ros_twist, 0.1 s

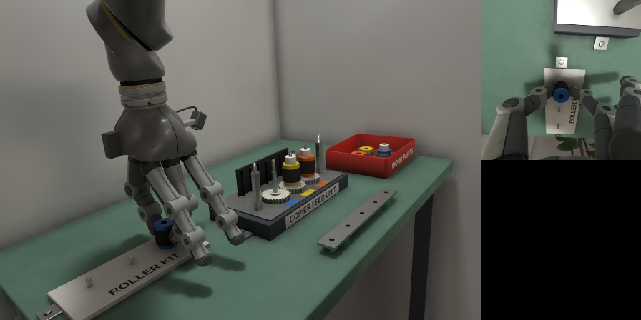R 641 149 40, 0 0 -100, -98 -21 0, 25, tips 0 -25 175, 30 112 167, 0 23 177, -30 114 165. Camera 180 319 276, 79 -54 -30, -58 -81 -9

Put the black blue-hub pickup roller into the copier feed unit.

twist: {linear: {x: -0.002, y: 0.003, z: 0.023}, angular: {x: 0.00, y: 0.00, z: 0.00}}
gripper: {position: 0.011}
thumb: {thumb_x: 0.000, thumb_y: 0.000, thumb_z: 0.000}
index: {index_x: 0.000, index_y: -0.035, index_z: 0.022}
middle: {middle_x: 0.000, middle_y: 0.000, middle_z: 0.000}
ring: {ring_x: 0.000, ring_y: -0.024, ring_z: 0.012}
